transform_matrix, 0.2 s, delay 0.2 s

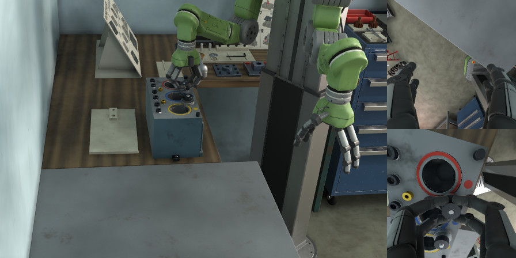R 285 -183 159, 0 0 -100, -95 32 0, 4, tips 18 -11 129, 18 9 130, -18 9 129, -18 -9 130. L 417 481 291, 0 0 -100, 0 -100 0, 126, tips 18 74 147, 18 -74 147, -18 -74 147, -18 74 147. Base. Camera 1465 1076 1017, -60 -61 -51, -74 68 6
right matrix: -0.325 -0.946 0.003 0.285 -0.946 0.325 0.003 -0.183 -0.004 -0.001 -1.000 0.159; gripper: 0.004; thumb: 0.018 -0.011 0.129; index: 0.018 0.009 0.130; middle: -0.018 0.009 0.129; ring: -0.018 -0.009 0.130
left matrix: 1.000 0.000 -0.002 0.417 0.000 -1.000 -0.002 0.481 -0.002 0.002 -1.000 0.291; gripper: 0.126; thumb: 0.018 0.074 0.147; index: 0.018 -0.074 0.147; middle: -0.018 -0.074 0.147; ring: -0.018 0.074 0.147
base: 0.000 0.000 0.000

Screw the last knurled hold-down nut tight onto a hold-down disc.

right matrix: -0.926 -0.379 0.001 0.284 -0.379 0.926 -0.002 -0.184 0.000 -0.003 -1.000 0.159; gripper: 0.000; thumb: 0.018 -0.005 0.126; index: 0.018 -0.002 0.123; middle: -0.018 -0.001 0.124; ring: -0.018 0.001 0.124
left matrix: 1.000 0.000 -0.003 0.417 0.000 -1.000 -0.001 0.481 -0.003 0.001 -1.000 0.291
